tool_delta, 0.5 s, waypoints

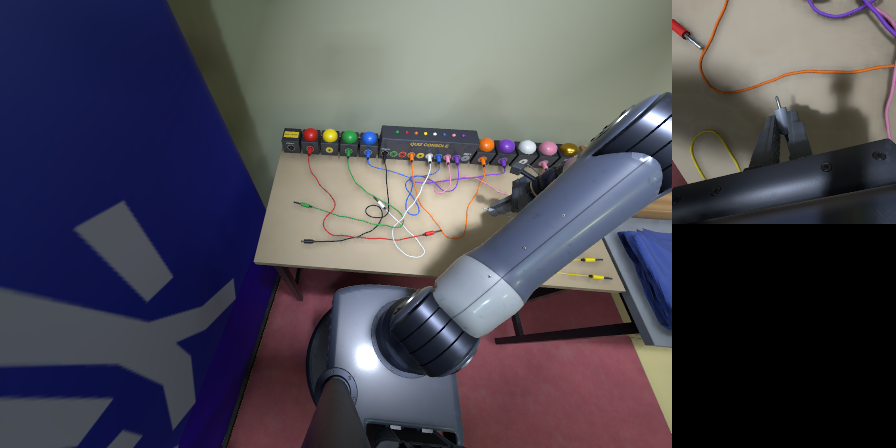R 497 664 404, -32 94 11, 34 1 94, 12. Base. Head 5 62. Camera 729, 0 88 47, 100 0 0

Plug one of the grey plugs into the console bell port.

R548609516466502593488 B500501500 E499499
